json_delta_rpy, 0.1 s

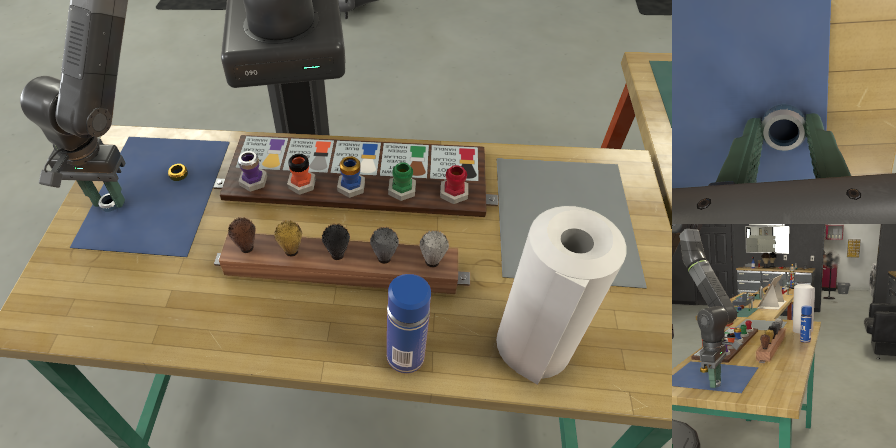R 459 -342 789, 0 0 -100, -17 -99 0, 35. Camera 1212 88 1566, -64 -1 -77, 6 100 -6

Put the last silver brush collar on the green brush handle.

{"arm": {"position": {"x": -0.3, "y": 1.7, "z": 5.0}, "rotation": {"roll": 0.1, "pitch": 0.1, "yaw": 0.5}, "grip": 0.26}}
